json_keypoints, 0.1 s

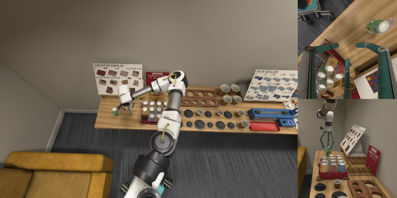R 420 -425 139, 0 0 -100, 76 -65 0, 61, tips 0 -37 200, 32 19 199, -32 19 199. Base. Head -59 60. Camera 8 -70 1218, 26 -43 -87, -86 -52 0
{"arm": {"points": [419.5, -424.3, 259.4, 388.6, -398.6, 139.3, 450.5, -451.0, 139.5], "thumb": [0.0, -36.9, 199.7], "index": [31.8, 18.7, 199.4], "middle": [-32.1, 18.6, 199.1]}, "base": [0.0, 0.0, 0.000], "head": [-1.029, 1.039]}

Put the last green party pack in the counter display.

{"arm": {"points": [480.2, -402.3, 258.9, 449.6, -376.7, 138.6, 511.7, -429.1, 139.1], "index": [31.9, 19.1, 199.4], "middle": [-32.4, 18.8, 199.2]}, "base": [0.1, 0.0, 0.000]}
